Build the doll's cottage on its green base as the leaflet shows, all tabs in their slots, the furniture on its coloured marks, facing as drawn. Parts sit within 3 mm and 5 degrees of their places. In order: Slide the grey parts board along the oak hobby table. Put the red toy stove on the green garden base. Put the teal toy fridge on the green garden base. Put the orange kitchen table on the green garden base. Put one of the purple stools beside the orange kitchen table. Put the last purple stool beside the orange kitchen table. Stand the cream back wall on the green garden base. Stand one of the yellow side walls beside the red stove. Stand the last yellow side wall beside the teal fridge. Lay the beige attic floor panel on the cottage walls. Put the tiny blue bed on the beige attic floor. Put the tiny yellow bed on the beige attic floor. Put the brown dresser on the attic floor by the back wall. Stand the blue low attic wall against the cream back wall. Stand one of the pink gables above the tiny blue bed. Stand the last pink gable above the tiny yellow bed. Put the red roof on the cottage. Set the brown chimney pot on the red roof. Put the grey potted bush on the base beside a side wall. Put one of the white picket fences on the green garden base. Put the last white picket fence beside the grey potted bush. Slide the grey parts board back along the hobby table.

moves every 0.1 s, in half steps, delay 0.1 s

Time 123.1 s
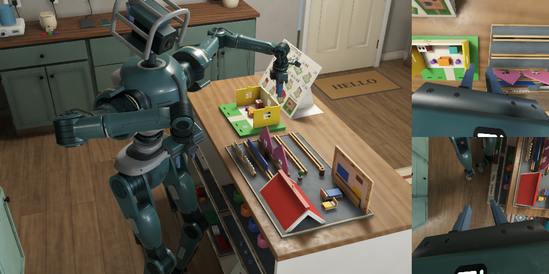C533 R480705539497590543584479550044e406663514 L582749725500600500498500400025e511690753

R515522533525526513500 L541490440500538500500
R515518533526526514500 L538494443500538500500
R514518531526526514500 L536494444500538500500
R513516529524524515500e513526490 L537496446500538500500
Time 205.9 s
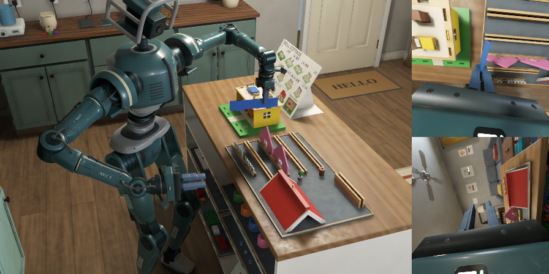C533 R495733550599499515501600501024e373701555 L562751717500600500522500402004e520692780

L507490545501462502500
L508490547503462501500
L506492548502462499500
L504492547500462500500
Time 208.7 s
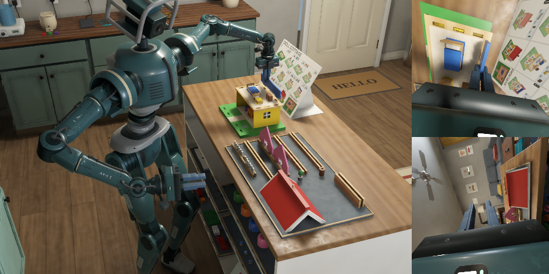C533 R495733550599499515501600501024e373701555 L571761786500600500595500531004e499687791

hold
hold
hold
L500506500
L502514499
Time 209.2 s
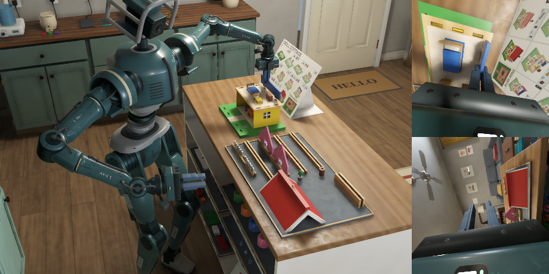C533 R495733550599499515501600501024e373701555 L571761786500600500595500531004e499687791

L502518499
L500516500
L500512500
L500512500
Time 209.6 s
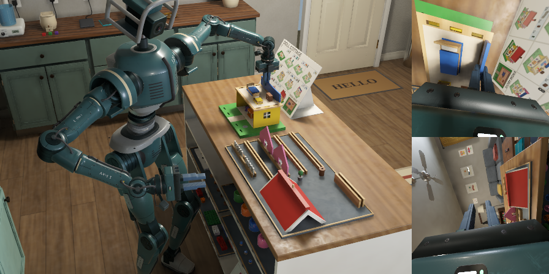C533 R495733550599499515501600501024e373701555 L571765785500600500595500531004e500687791

L500508500
hold
hold
L500504500500500500511
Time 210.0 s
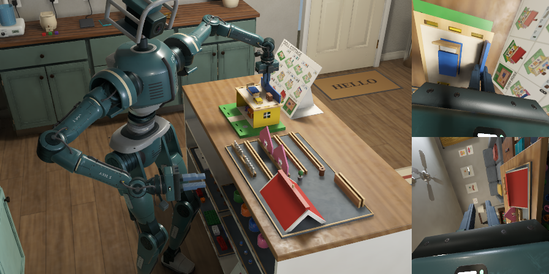C533 R495733550599499515501600501024e373701555 L571766785500600501595500531004e501687791

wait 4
L500500500
hold
hold
L500484500
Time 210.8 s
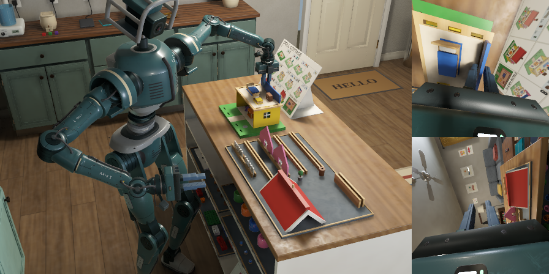C533 R495733550599499515501600501024e373701555 L571766785500600501595500531015e501687791

L499464498
L499438494499502498500
L499420487500504500508e483498506
L498428472500518500500e486500504
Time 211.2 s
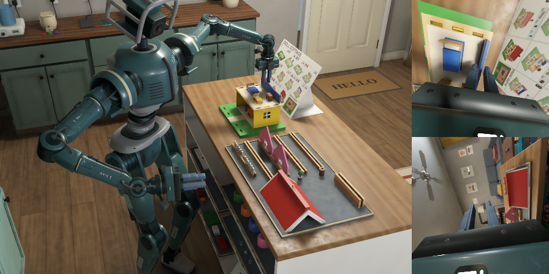C533 R495733550599499515501600501024e373701555 L571757785501600501595499530016e498686792

L497450460500530500500e496502502
L496470451501538502500
L497480449498540501500
L495490450498540501500
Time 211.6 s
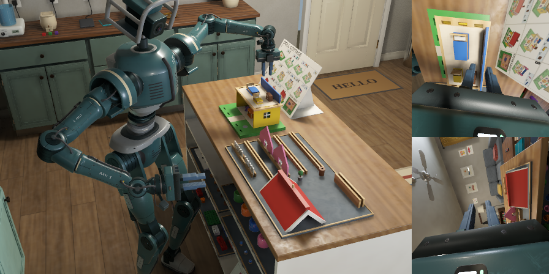C533 R495733550599499515501600501024e373701555 L570747776501600501600499508023e497686792

L496494453500538500500
L497498455500538500500
L497500455500540500500
L495502456500540500500
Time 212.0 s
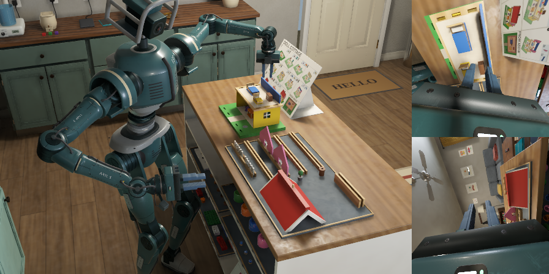C533 R495733550599499515501600501024e373701555 L570745766501600500598499480023e499686791

L496504458498540501500
L495506460498538501500
L496506462500538500500
L496506462500538500500
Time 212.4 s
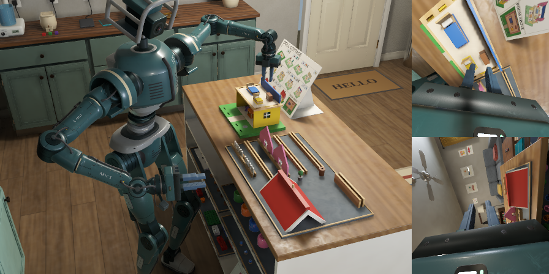C533 R495733550599499515501600501024e373701555 L569746758501600500588499453023e501686790

L498506461500538500500
L496506462500540500500e515514495
L497506464500540500500e515512493
L497506464500538500500
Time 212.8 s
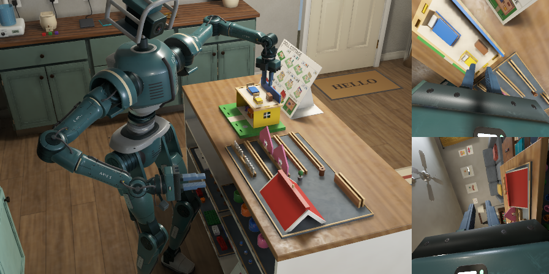C533 R495733550599499515501600501024e373701555 L568748750501600500571500429023e505688789

L495508465501538502500
L497506464498540501500
L497508464498538501500
L497506464500538500500
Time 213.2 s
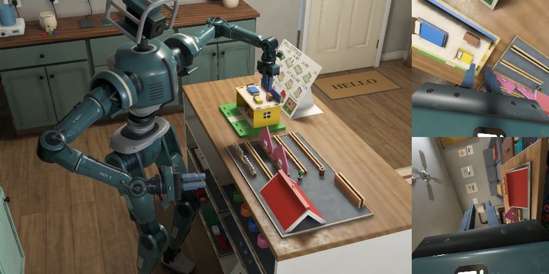C533 R495733550599499515501600501024e373701555 L567749742500600500548500412023e508689787

L497506464500540500500
L496506467500540500500
L498508466500538500500
L497508464500538500500
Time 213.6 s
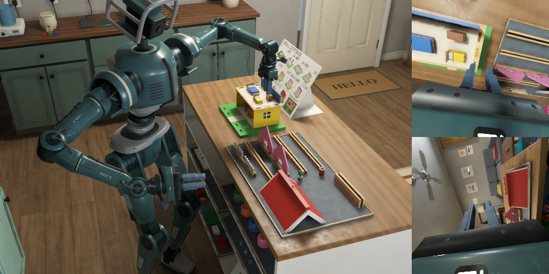C533 R495733550599499515501600501024e373701555 L566750735500600500521500402023e512690785

L496506462500538500500
L497506464499538498500
L498506466497540499500
L496508467498540501500
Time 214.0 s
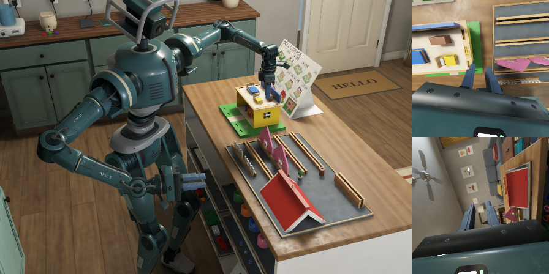C533 R495733550599499515501600501024e373701555 L566752727501600500493500400023e516691783

L494508463500538500500
L496508462500538500500
L496508462500538500500
L497508464500538500500
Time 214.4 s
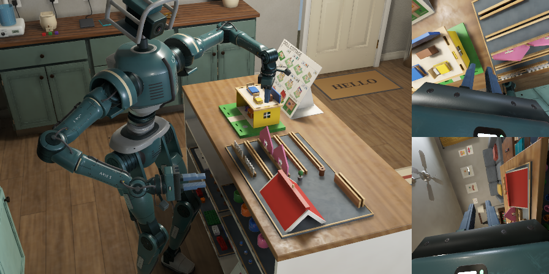C533 R495733550599499515501600501024e373701555 L565754718500600500462500408023e521693779

L496508462500538500500
L497508460500540500500
L497510460500540500500
L497510460500538500500
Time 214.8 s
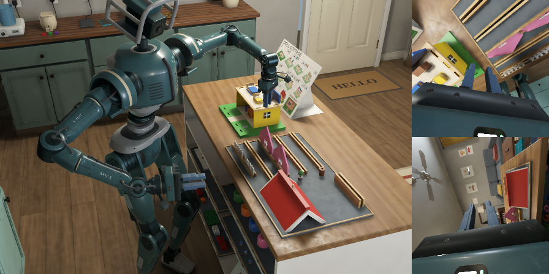C533 R495733550599499515501600501024e373701555 L564755711500600500440500420023e526695775

L496512458500538500500e525504478
L495512456500538500500
L497514455499538498500
L495518454498540501500
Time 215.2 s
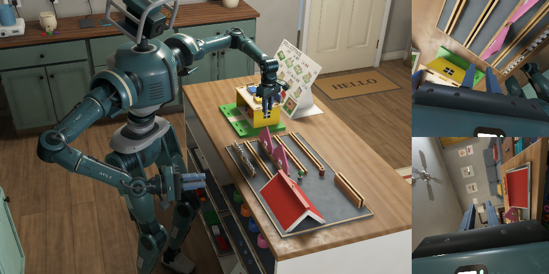C533 R495733550599499515501600501024e373701555 L563758701501600500418500443023e531697769

L494522452498538501500
L495526456500534500500
L498528466499528498500
L498528481500520500500
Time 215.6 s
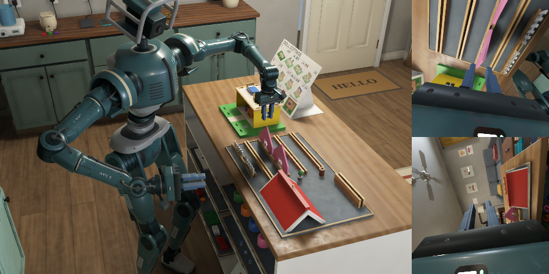C533 R495733550599499515501600501024e373701555 L562763693500600500407500463023e536700762

L499524492500510500500
L499516498
hold
hold
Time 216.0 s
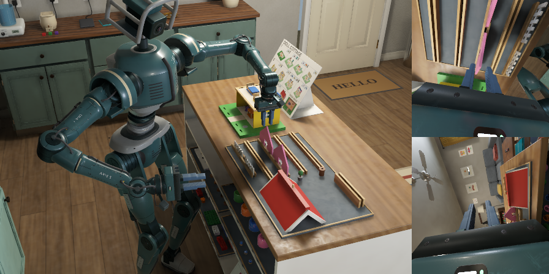C533 R495733550599499515501600501024e373701555 L562767691500600500405500470023e537701761

L500500500
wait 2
L500514500
L502528499
L502544499
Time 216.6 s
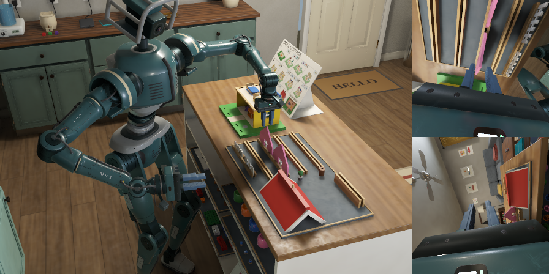C533 R495733550599499515501600501024e373701555 L562770691500600499405500470023e537702761

L500552500
L498546501
L500532500
L500516500
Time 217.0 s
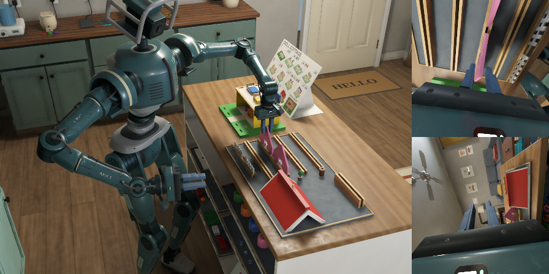C533 R495733550599499515501600501024e373701555 L562778691500600500405500470023e537705759

hold
hold
L500500500500500500476
hold
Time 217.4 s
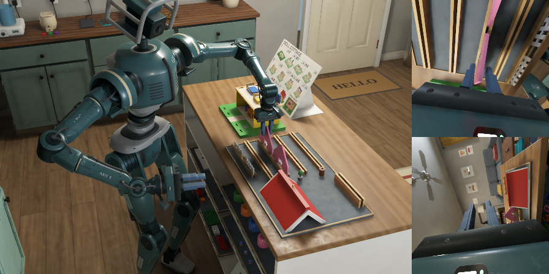C533 R495733550599499515501600501024e373701555 L562780691500600500405500470019e537705759

hold
hold
hold
hold
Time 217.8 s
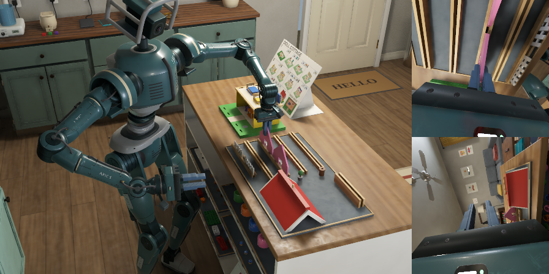C533 R495733550599499515501600501024e373701555 L562780691500600500405500470005e537705759

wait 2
L500484500
L500464500
L500436504
L499416513500498500500
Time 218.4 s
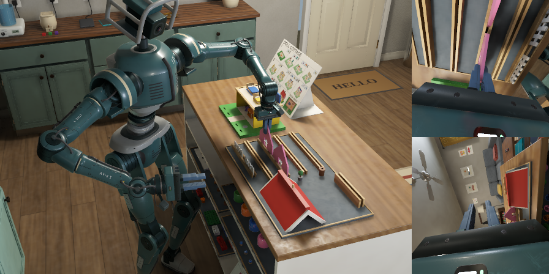C533 R495733550599499515501600501024e373701555 L562773691500600499405500470005e537703761

L496406535500486500500
L493410556500474500500
L490422575500466500500
L491434586501464502500
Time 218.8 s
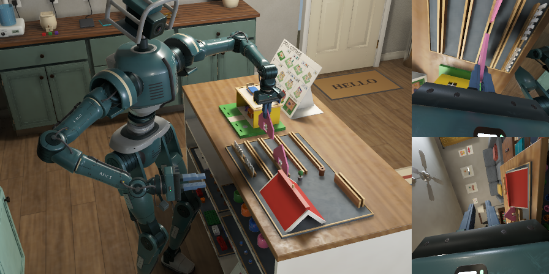C533 R495733550599499515501600501024e373701555 L561754702501600499411500455005e530696771

L490446590501462502500
L490456588501460502500
L490462584500460500500
L492466583500460500500
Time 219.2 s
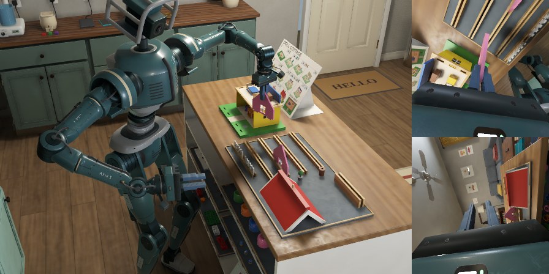C533 R495733550599499515501600501024e373701555 L559744721501600499427500431005e516691783

L492470583502462499500
L491472581503462501500e442490531
L490470579500462500500e440496527
L490470579500460500500e441498525
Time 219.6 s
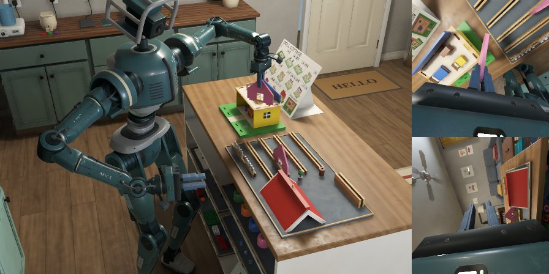C533 R495733550599499515501600501024e373701555 L557738736501600500446500416005e503688790

L491472581500460500500
L492472580501462502500
L491472581501462502500
L491470581500462500500
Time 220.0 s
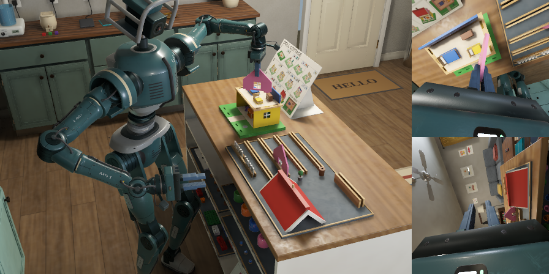C533 R495733550599499515501600501024e373701555 L555732753500600499472500404005e491687794

L490470584502460499500
L490470588502460499500
L490472595500460500500e458478504
L489476602500462500500
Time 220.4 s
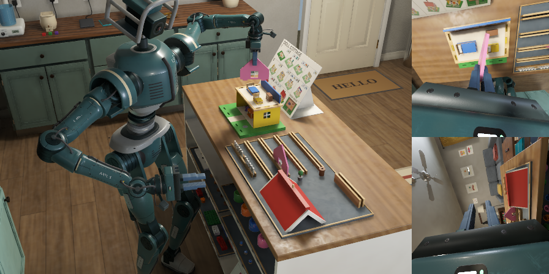C533 R495733550599499515501600501024e373701555 L553725773501600499505499400005e482684795

L487490607502464499500
L487510602502466499500
L489548582500476500500
L494580553500486500500e486514502
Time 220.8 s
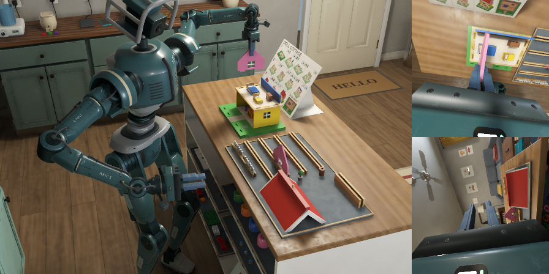C533 R495733550599499515501600501024e373701555 L550726792501600499527499404005e475682796

L496590526e490520502
L499582507e496516502
L500560500e498510501
L501538497
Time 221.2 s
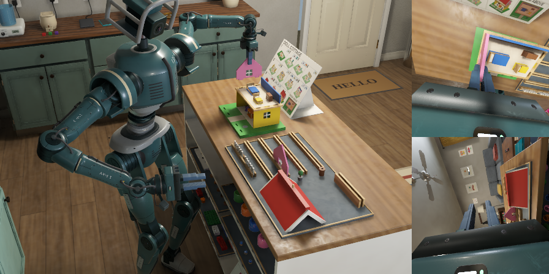C533 R495733550599499515501600501024e373701555 L550744797501600499531499405005e474686796

L499518498
L500506500
hold
hold
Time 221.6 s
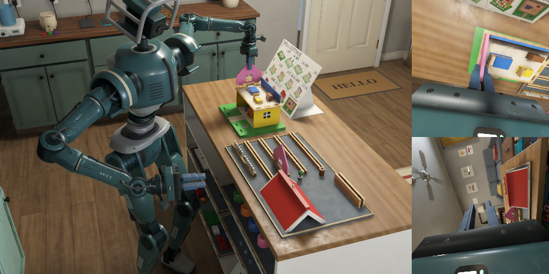C533 R495733550599499515501600501024e373701555 L550747797501600500530499405005e474686796

hold
hold
hold
L501500497
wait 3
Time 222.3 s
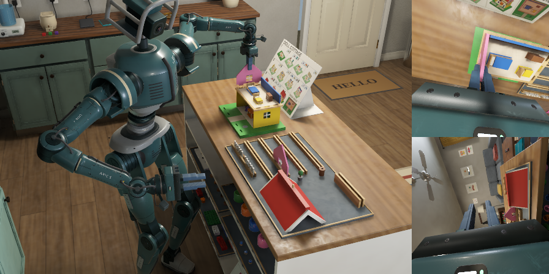C533 R495733550599499515501600501024e373701555 L550747797501600500530499405005e475686796

L501504493
L503508488
L504512489503500501500
L502514495
L501514497500500500500
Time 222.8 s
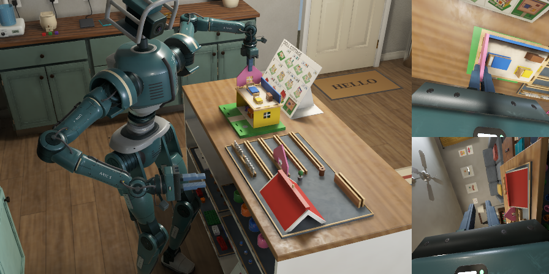C533 R495733550599499515501600501024e373701555 L551749795501600501530500405005e476686796

L499514498
L499512498
L500512500
hold
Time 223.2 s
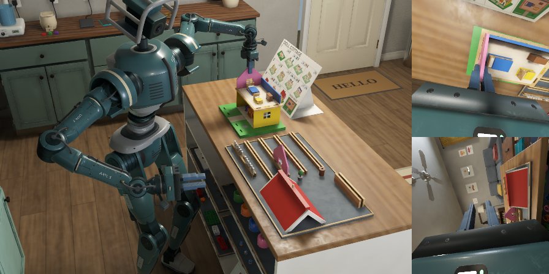C533 R495733550599499515501600501024e373701555 L550752795501600501530500405005e476686796

hold
hold
L499504498500500500511
hold
L500502500
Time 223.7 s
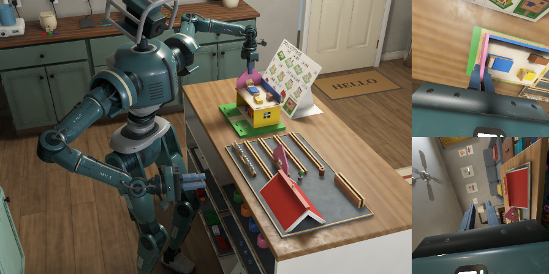C533 R495733550599499515501600501024e373701555 L550753795500600501530500405012e476686796

hold
hold
hold
hold
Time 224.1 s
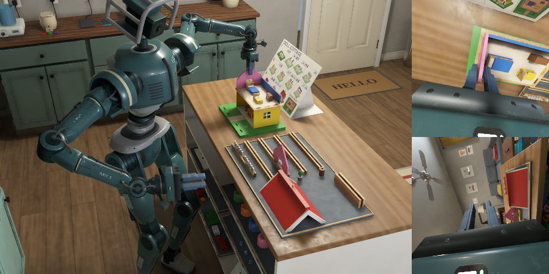C533 R495733550599499515501600501024e373701555 L550753795501600501530500405016e476686796

L500498500
L500486500
L500468500
L500440500e496496500
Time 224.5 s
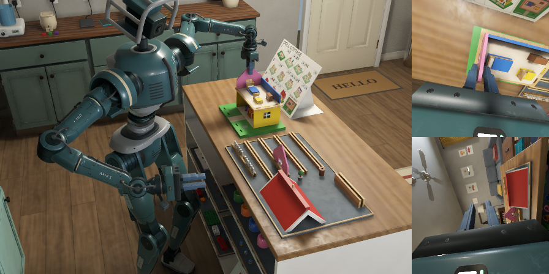C533 R495733550599499515501600501024e373701555 L550751795501600500530500405016e476685796

L501416497e496494500
L503400492e502492499
L503400479500502500508
L511422447500512500500
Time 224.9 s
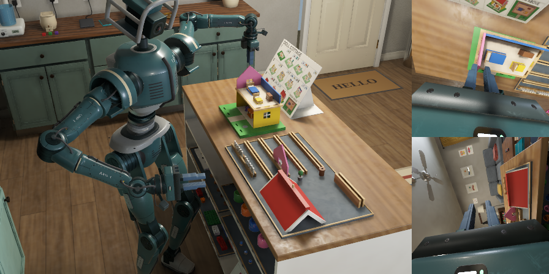C533 R495733550599499515501600501024e373701555 L551730793501600501530500405018e476684796

L517450416500520500500
L519480397498526501500
L518502391499528503500
L518518391501530502500
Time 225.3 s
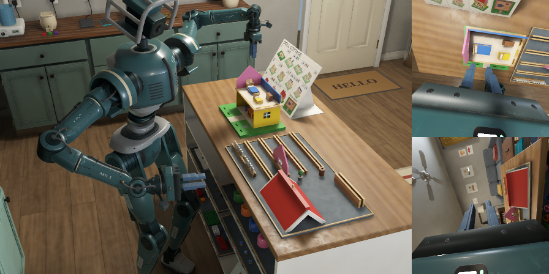C533 R495733550599499515501600501024e373701555 L554724776501600500516500401024e483683795

L518524391500532500500e558516491
L517528393498534501500
L517530393498536501500
L517532393498538501500
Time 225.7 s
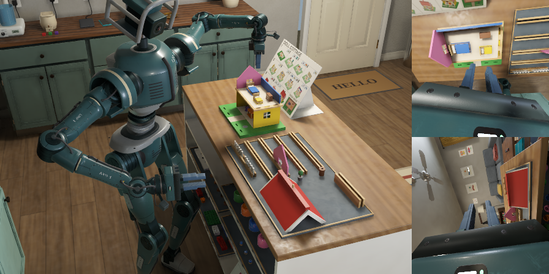C533 R495733550599499515501600501024e373701555 L557729753500600501492501400024e497685792

L517530393499538498500
L518530395499538498500
L519530397500538500500
L517528398498538501500
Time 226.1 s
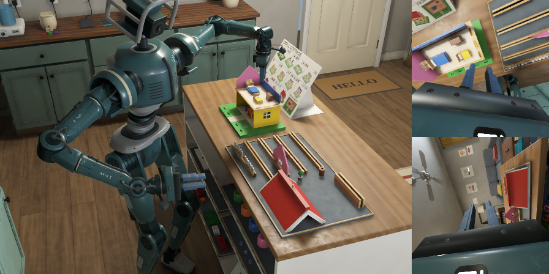C533 R495733550599499515501600501024e373701555 L561735731501600500465501406024e513689785

L517528398498538501500
L517528398500538500500
L517530398500538500500
L518530395499538498500
